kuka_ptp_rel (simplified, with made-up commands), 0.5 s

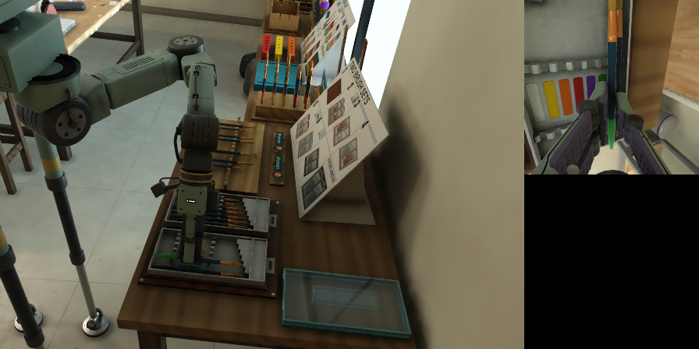R joints -57 95 85 138 -102 -64 -80, 542 -175 852, 0 -44 -90, 0 -90 44, 8. Torso joints 618. Base. Camera 661 -756 1517, 1 79 -61, 99 6 10

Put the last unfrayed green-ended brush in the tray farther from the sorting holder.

PTP_REL {A1 0.13, A2 -0.35, A3 0.94, A4 0.14, A5 1.00, A6 0.39, A7 -0.19}
GRIP(0.0)
